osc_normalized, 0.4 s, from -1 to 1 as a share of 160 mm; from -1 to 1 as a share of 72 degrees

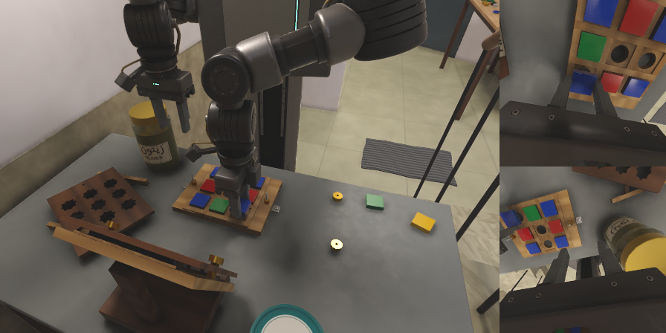R 395 -176 176, 1 0 -100, -20 -98 0, 49. L 500 -9 52, 0 0 -100, -98 20 0, 37. Base. Camera 913 101 517, -75 -15 -65, -17 98 -4

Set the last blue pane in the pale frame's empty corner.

[0.000, 0.000, 0.000, 0.000, 0.000, 0.000, 0.11, -0.006, -0.016, -0.029, 0.000, 0.000, 0.000, 1.00, 0.000, 0.000, 0.000]
